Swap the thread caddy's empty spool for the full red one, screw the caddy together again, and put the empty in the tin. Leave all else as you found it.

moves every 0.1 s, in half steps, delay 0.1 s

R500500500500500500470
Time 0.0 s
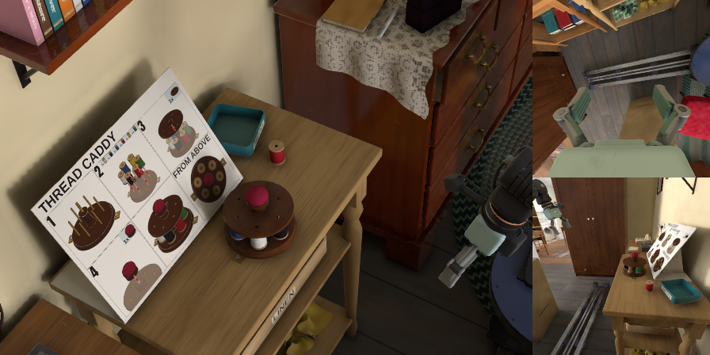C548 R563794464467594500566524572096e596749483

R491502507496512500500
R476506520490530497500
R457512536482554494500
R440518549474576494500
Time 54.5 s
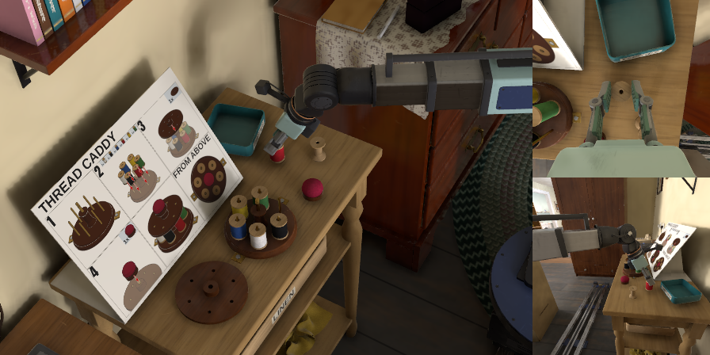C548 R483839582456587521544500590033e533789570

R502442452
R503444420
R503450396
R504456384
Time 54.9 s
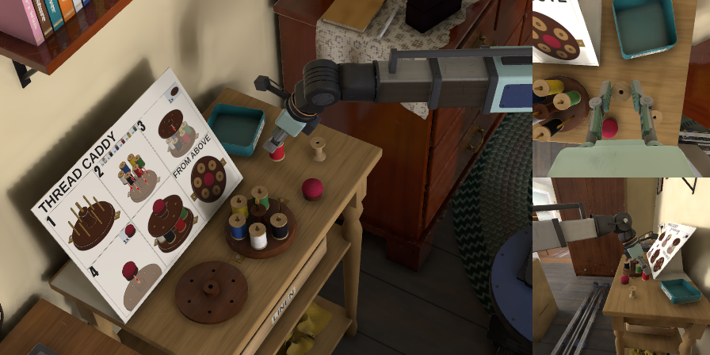C548 R483829570456587521544500590033e533781560

R504460380
R504462380
R506466390
R504472404
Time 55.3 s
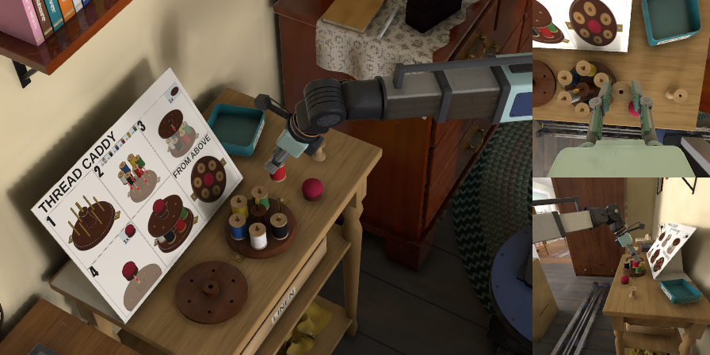C548 R484822549456587522544500590033e534775542

R504492432
R501512460
R501516484
hold
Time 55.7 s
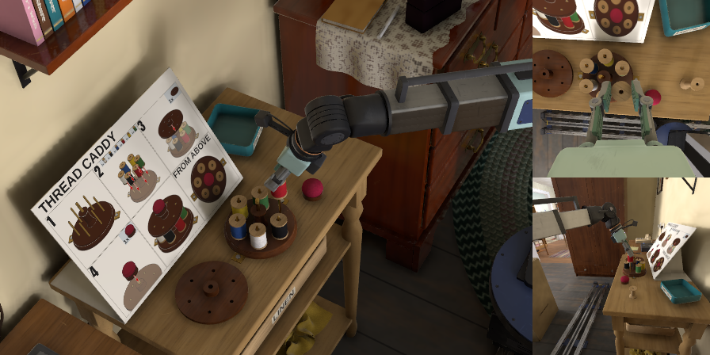C548 R485822540456587521544500590033e534775534

hold
R500500500
hold
R498502500
R498512500
R498524500
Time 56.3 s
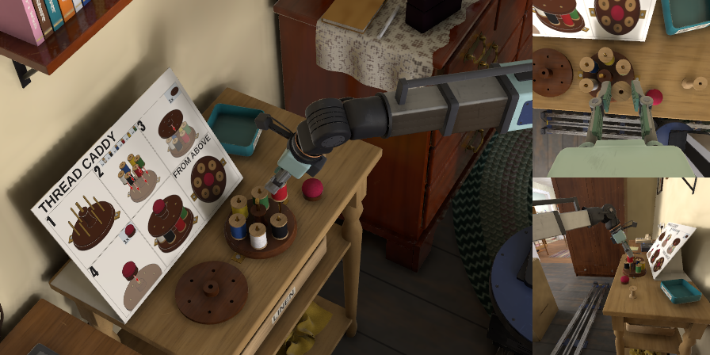C548 R485822540456587521544500590033e534776534

R500538500
R500546500
R502554500
R500554500
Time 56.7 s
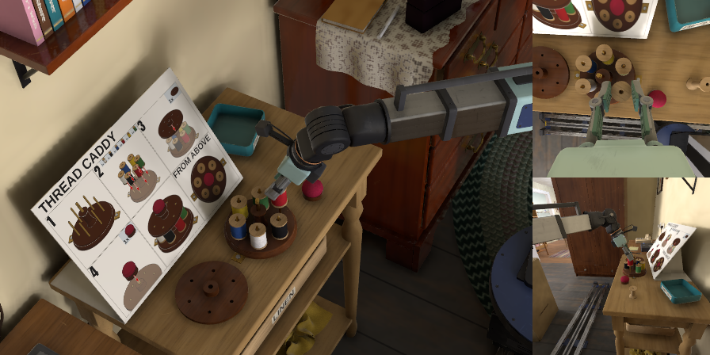C548 R485829540456587521544500590033e534782534

R500544500
R500532500
R500518500
R502512500500500498510
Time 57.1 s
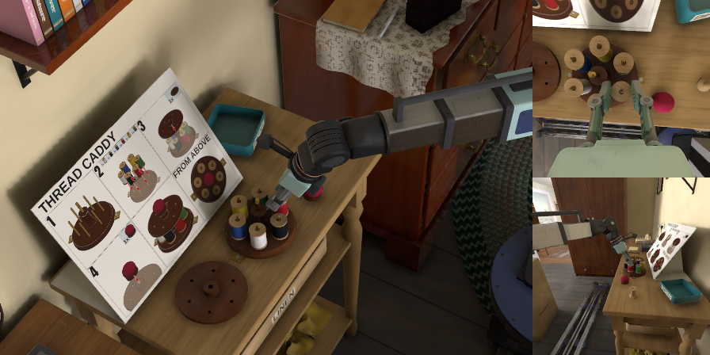C548 R485836540456587521544500590033e534788534

R500506500500500498504
hold
hold
hold
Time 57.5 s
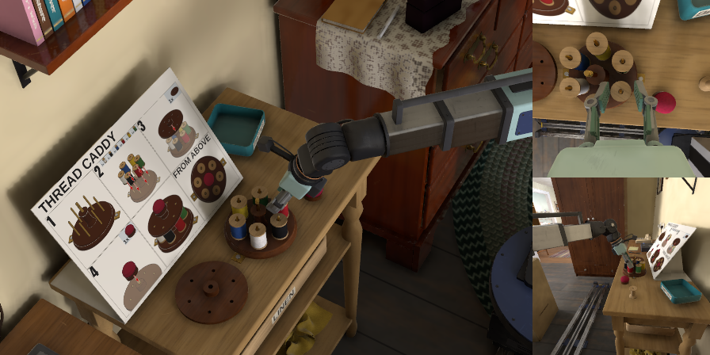C548 R485837540457588521544500590037e534788534

hold
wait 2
R500488500
R500474500
R500452498
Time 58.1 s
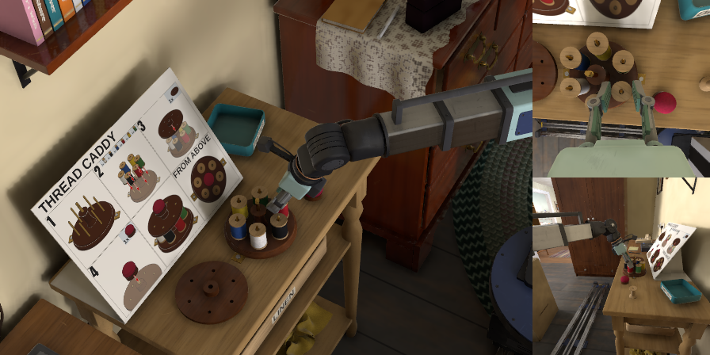C548 R485836540457588521544500590037e534787534

R497436494500500500509
R480426472500498502500
R462430447500496502500
R445464419502494502500
